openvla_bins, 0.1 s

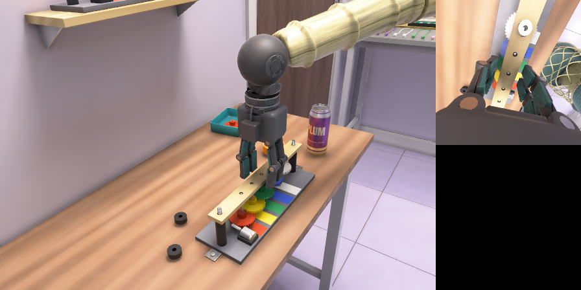R 90 54 685, 6 86 50, 79 27 -55, 50. Camera 488, -6 -86 -50

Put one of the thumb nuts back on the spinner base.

126 124 124 128 126 127 113
